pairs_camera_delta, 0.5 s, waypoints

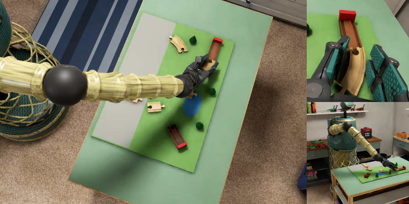R 227 -157 1479, 54 -43 72, 74 65 -17, 39. Camera 1409, 4 -29 -96

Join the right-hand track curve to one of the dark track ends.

position x=+0 y=+3 z=+8 grip=-10
